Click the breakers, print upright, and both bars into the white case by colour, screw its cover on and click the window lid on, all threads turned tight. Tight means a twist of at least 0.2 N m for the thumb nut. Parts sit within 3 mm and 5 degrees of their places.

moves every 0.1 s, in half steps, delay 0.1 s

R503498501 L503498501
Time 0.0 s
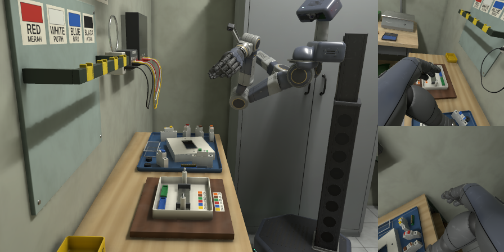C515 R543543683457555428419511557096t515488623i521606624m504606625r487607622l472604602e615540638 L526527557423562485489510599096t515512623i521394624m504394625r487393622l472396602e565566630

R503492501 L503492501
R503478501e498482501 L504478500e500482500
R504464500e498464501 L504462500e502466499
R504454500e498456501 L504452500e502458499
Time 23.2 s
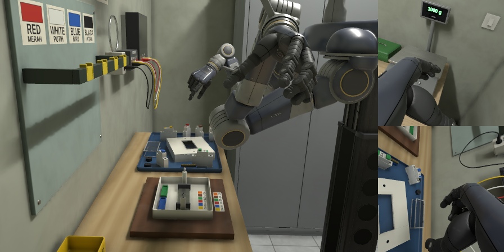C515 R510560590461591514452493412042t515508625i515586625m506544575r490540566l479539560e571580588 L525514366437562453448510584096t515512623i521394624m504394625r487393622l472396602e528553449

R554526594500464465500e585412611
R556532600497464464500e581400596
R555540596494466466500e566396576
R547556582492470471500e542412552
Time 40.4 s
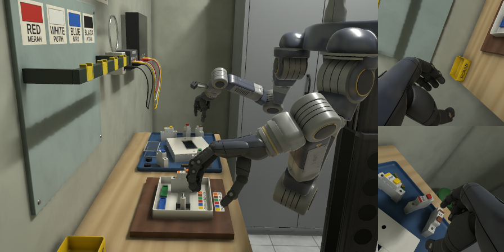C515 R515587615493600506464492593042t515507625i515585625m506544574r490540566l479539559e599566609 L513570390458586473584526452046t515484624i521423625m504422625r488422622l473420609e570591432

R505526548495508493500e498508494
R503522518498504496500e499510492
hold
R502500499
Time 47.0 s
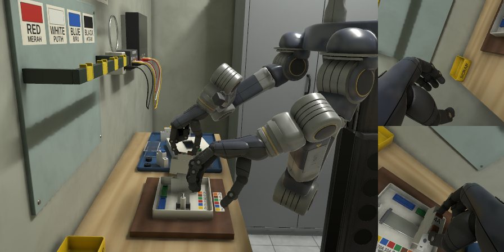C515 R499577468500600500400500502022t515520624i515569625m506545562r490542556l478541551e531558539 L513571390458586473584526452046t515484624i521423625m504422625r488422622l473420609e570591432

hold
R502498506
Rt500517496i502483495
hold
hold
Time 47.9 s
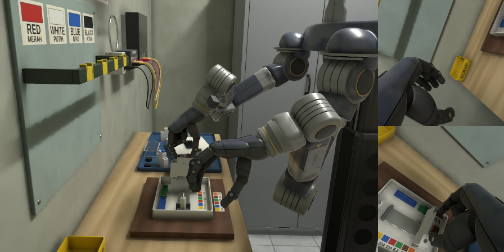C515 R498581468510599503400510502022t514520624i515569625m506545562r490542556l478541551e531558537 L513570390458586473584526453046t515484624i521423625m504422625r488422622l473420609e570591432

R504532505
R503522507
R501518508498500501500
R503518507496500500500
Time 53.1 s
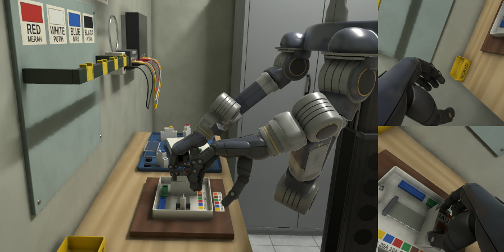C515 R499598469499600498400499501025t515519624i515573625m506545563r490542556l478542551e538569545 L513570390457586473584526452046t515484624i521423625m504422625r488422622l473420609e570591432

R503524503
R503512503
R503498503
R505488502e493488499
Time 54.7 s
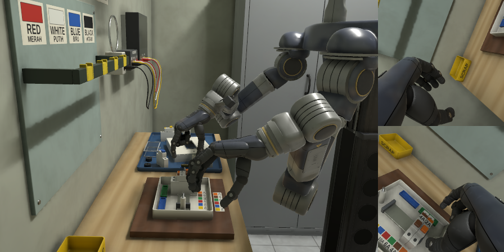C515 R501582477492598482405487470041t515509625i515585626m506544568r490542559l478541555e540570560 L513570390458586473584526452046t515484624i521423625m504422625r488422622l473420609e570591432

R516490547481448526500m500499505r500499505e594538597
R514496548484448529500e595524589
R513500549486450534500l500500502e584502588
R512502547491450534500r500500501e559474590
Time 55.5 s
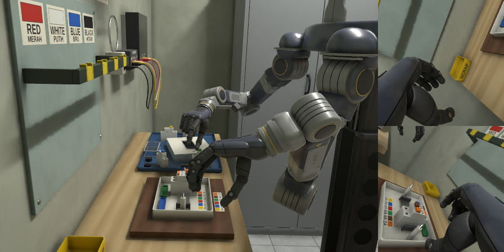C515 R506581496475586456468450420042t515508625i515586626m506543574r490540566l478539560e569568601 L513570390458586473584526452046t515484624i521423625m504422625r488422622l473420609e570591432

R511502541519448529500
R513500540519446529500
R513502540521446528500
R513502540521448528500
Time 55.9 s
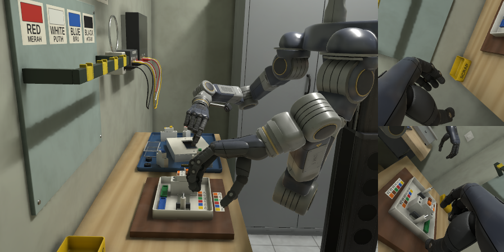C515 R508582505472587458512460409042t515508625i515586626m506543574r490540566l478539560e568562605 L513570390458586473584526452046t515484624i521423625m504422625r488422622l473420609e570591432

R513502540523448527500e470466506
R511504541527448523500e459452507
R510504539529448518500e451444502
R510502539532450512500
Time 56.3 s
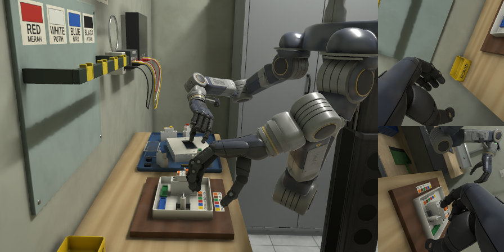C515 R510583515472589464554483417042t515508625i515586626m506543574r490540566l478539560e562555607 L513570390458586473584526452046t515484624i521423625m504422625r488422622l473420609e570591432

R510502539534450507500
R510502539536450502500
R509502540536448497500e444442476
R509504542533448495500e445444469
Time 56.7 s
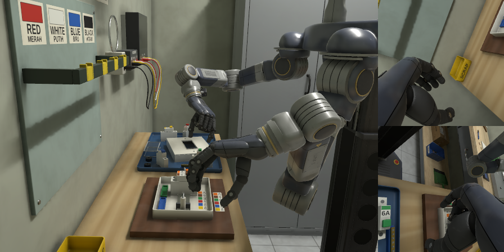C515 R513583524479595478582504443042t515508625i515586626m506543574r490540566l478539560e551543605 L513570390458586473584526452046t515484624i521423625m504422625r488422622l473420609e570591432

R510506544531448491500
R511514545529448485500e455460463
R511522545525448483500e457444462
R508530534518460486500e465454465
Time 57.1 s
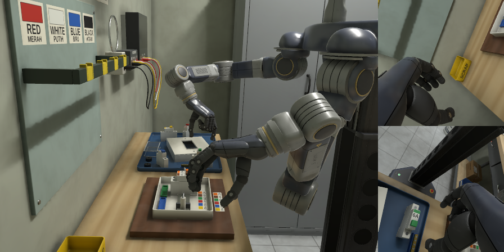C515 R515586535494600494598505482042t515508625i515586626m506543574r490540566l478539560e540532598 L513570390458586473584526452046t515484624i521423625m504422625r488422622l473420609e570591432

R506532519509476492500e478480475
R504522509503488497500
hold
hold
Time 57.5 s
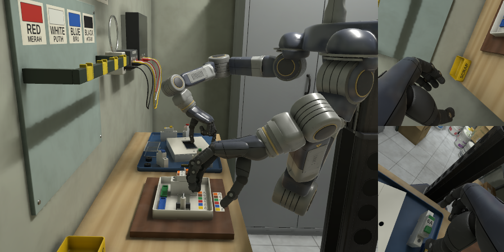C515 R516592539500600500600500499042t515508625i515586626m506543574r490540566l478539560e535526593 L513570390458586473584526452046t515484624i521423625m504422625r488422622l473420609e570591432

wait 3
R502500499
R503500497
hold
hold
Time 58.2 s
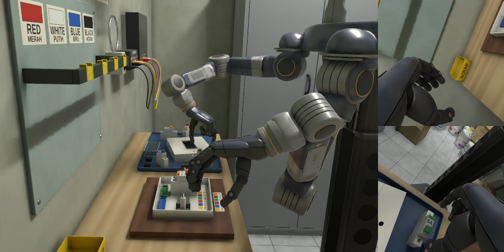C515 R516592538500600500600500499042t515508625i515586626m506543574r490540566l478539560e535526593 L513570390458586473584526452046t515484624i521423625m504422625r488422622l473420609e570591432

hold
R501520502t500503500i500496500
R501538502
R503542501t500503500i500496500
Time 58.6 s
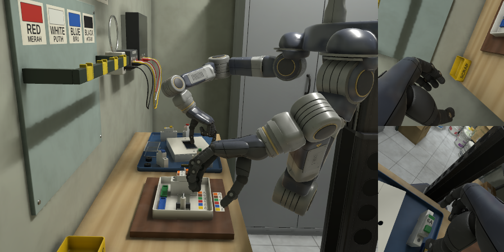C515 R516593538500600499600500499041t515508625i515585626m506543574r490540566l478539560e535528592 L513570390458586473584526452046t515484624i521423625m504422625r488422622l473420609e570591432

R502538499501502502500t500503500i500496500
R502528499t500503500i500496500
R503516501t500503500i500495500e498502496
R503508501t500503500i500495500
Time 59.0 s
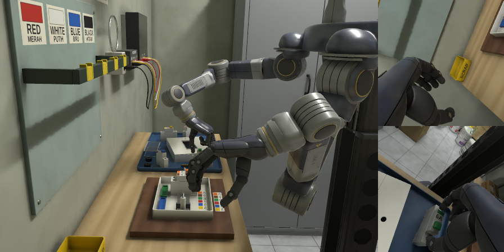C515 R516602538500600500600500498035t515512625i515579626m506543574r490540566l478539560e535532592 L513570390458586473584526452046t515484624i521423625m504422625r488422622l473420609e570591432

Rt500504500i500495500
Rt500504500i500494500
Rt500504500i500499500
Rt500505500
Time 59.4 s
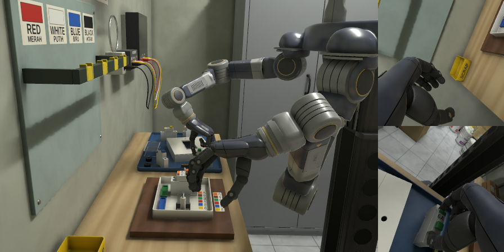C515 R516603538500600500600500498027t515516625i515574626m506543574r490540566l478539560e535532591 L513570390458586473584526453046t515484624i521423625m504422625r488422622l473420609e570591432

Rt500503499i500495499
R503496501t501509498i501487497m500500498r500500498l501500498
R503490501t501514497i502481496m500500497r500500497
R503470501t501517497i502482496m500500497l501501497
R502446499t501518497m500500497r500500497
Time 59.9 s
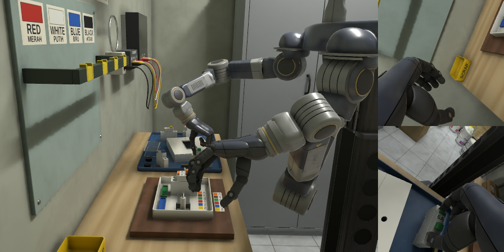C515 R516602538500600500600500498025t515517624i515571625m506543572r490540564l479539558e535532592 L513570390458586473584526452046t515484624i521423625m504422625r488422622l473420609e570591432

R500420496m500500497r500500497l501500498e493444499
R500408491501504502500m500500497l500500498e495422498 Le500500500
R499418478498522510500m500500497r500500497l500500498e507442510
R498438466494542520500e523464527 Le494498502
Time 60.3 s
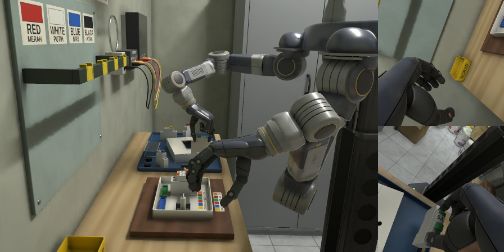C515 R516586537499600500600501497025t515518624i515571625m506544568r490540561l479540555e535521592 L513570390458586473584526452046t515484624i521423625m504422625r488422622l473420609e570591432

R497458458487552525500m500500497r500501497l500501498
R496474456483554525500
R495486454477554523500
R495492454475552522500m500501498r500501498l500501498
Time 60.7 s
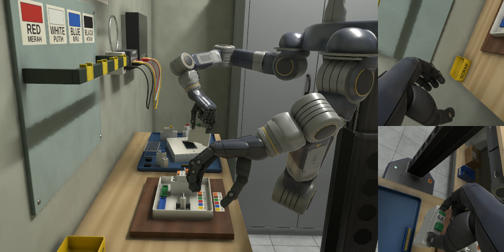C515 R514576528481598496591516461025t515518624i515571625m506544565r490541558l478541553e541516600 L513570390458586473584526452046t515484624i521423625m504422625r488422622l473420609e569590433

R496496456471552519500
R494498457468552516500
R495498459466550512500m500501499r500502499e539538529
R495496459465550509500e538532527
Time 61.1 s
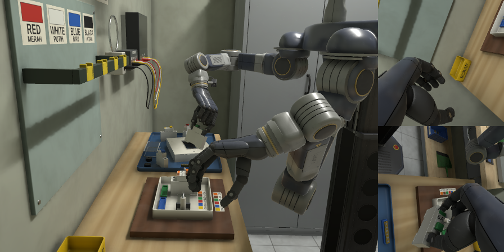C515 R512575518464592487565515425025t515518624i515571625m506545563r490542556l478542551e549522608 L513570390458586473584526452046t515484624i521423625m504422625r488422622l473420609e569590433

R494498457463552501500e530530520
R492498457465552494500e517520508
R492498457467550490500e506508504
R492498457468550488500e495498498
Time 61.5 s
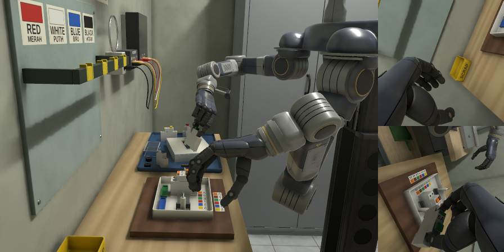C515 R509574508456588480530493405026t515518624i515571625m506545562r490543556l478542551e555527612 L513570390458586473584526452046t515484624i521423625m504422625r488422622l473420609e569590433

R493496459468548488500e493530490
R496496460470546487500e501582487
R495494459469546485500e509632470
R492494457468550486500
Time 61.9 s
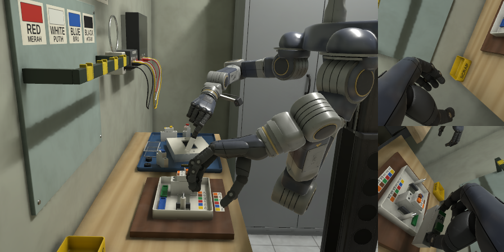C515 R508574499457587476493469405026t515518624i515571625m506545562r490543556l478542551e555535610 L513570390458586473584526453046t515484624i521423625m504422625r488422622l473420609e569590433

R489494459472552481500
R488494457478552475500
R487494455483552470500
R487494455488552468500
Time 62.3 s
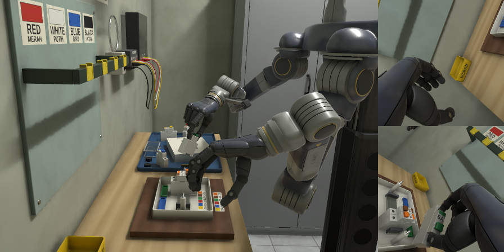C515 R505573489461588473453455424026t515518624i515571625m506545562r490543556l478542551e556566594 L513570390458586473584526452046t515484624i521423625m504422625r488422622l473420609e569590433

R487496455495552467500e432506394
R488494453498552466500e423480392
R487492451503552466500e424464385
R487494449508552468500e432454379
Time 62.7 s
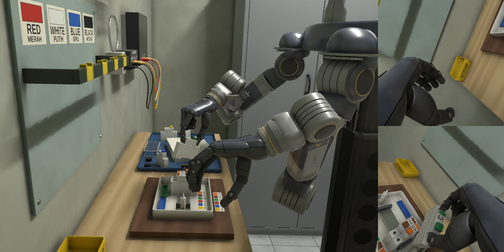C515 R503572479475595481418469452026t515518624i515571625m506545562r490543556l478542551e543570570 L513570390458586473584526453046t515484624i521423625m504422625r488422622l473420609e570590433

R487500445511552471500e446448375
R488508442514552472500
R494518455512542477500
R499526472510526487500
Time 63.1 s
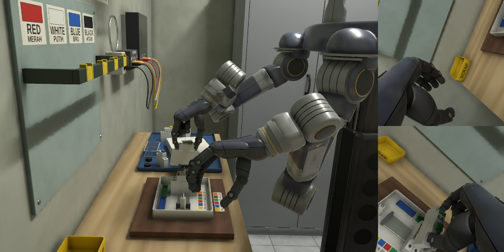C515 R499573467494600495401494489026t515518624i515571625m506545562r490543556l478542551e531560543 L513571390458586473584526453046t515484624i521423625m504422625r488422622l473420609e569591433

R500520491505514496500
R500508500
R502502504500500500500
hold
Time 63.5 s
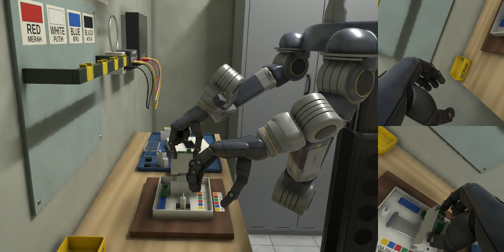C515 R499578464500600500400500502026t515518624i515571625m506545562r490543556l478542551e532558535 L513570390458586473584526453046t515484624i521423625m504422625r488422622l473420609e569590433

R503498501
hold
hold
R502496504
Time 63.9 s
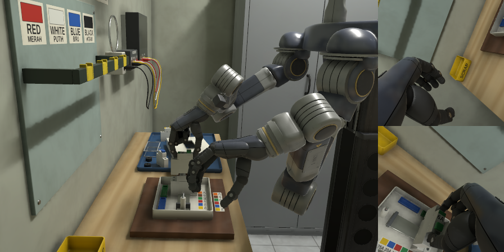C515 R499578464500600500400500502026t515518624i515571625m506545562r490543556l478542551e532558535 L513571390458586473584526453046t515484624i521423625m504422625r488422622l473420609e569590433

hold
hold
R501520497506500499500
R499544494513500499500
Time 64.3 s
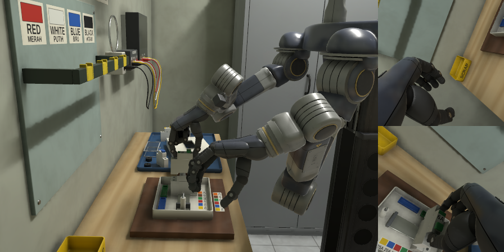C515 R499578464500600501400500502026t515518624i515571625m506545562r490543556l478542551e532558535 L513570390458586473584526453046t515484624i521423625m504422625r488422622l473420609e569590433

R500552496513500499500
R500546500509500500500
R502536504504500500500e503506503
R503524507
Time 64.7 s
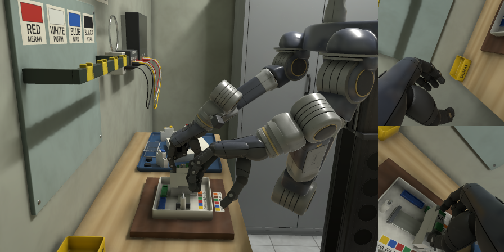C515 R499589463501600509400501502026t515518624i515571625m506545562r490543556l478542551e533560533 L513571390458586473584526453046t515484624i521423625m504422625r488422622l473420609e569590433

R501516508
R502516506496500500500
R502516506494500501500
R501516508492500501500
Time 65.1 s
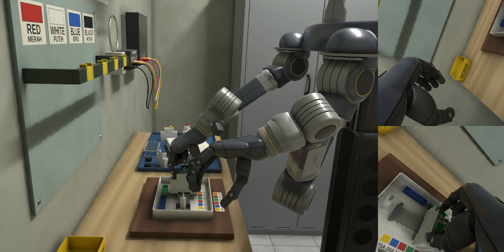C515 R499594464501600507400501502026t515518624i515571625m506545562r490543556l478542551e534562535 L513570390458586473584526452046t515484624i521423625m504422625r488422622l473420609e569590433

R501512508489500500500
R501510508491500500500
R502512506494500501500
R503514503
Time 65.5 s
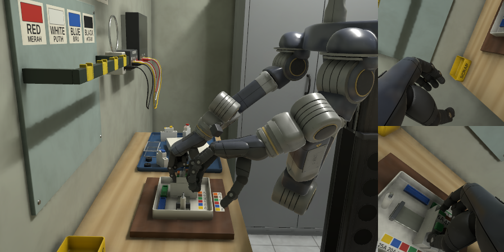C515 R499597465501600501400501502026t515518624i515571625m506545562r490543556l478542551e536566539 L513570390458586473584526452046t515484624i521423625m504422625r488422622l473420609e569590433

R503516501
R503524501
R502530504
R502534504
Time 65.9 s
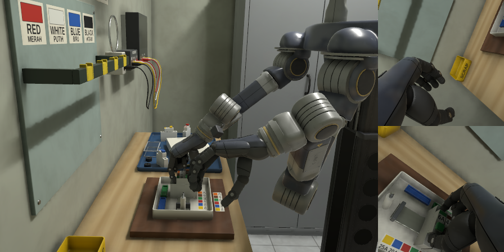C515 R499598465500600499400500502026t514517624i515571625m506545562r490543556l478542551e537567540 L513570390457586473584526453046t515484624i521423625m504422625r488422622l473420609e569590433

R503536503
R503534503
R503522503
R503510503
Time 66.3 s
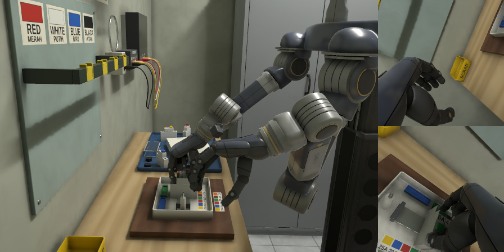C515 R498598465500600499400500502026t514517624i515570625m506545562r490543556l478542551e537567540 L513570390457586473584526452046t515484624i521423625m504422625r488422622l473420609e570590433

R505498502
R505488502
R505488502
hold
